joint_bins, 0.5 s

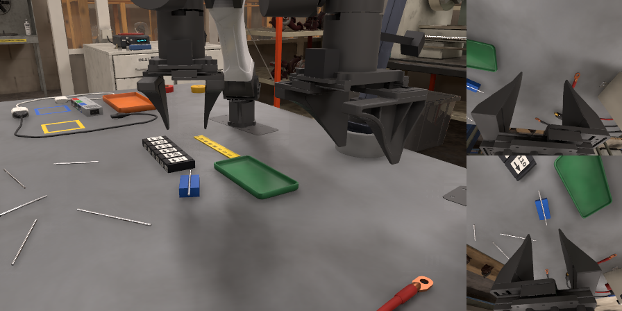R joints 41 38 55 84 90 -15, 370 -47 113, 3 3 -100, -83 56 -1, 50. L joints 30 0 108 72 92 24, 256 172 108, 3 2 -100, 12 99 2, 75. Camera 650 419 256, -58 -74 -34, -79 62 -1

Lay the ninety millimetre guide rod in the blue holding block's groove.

done
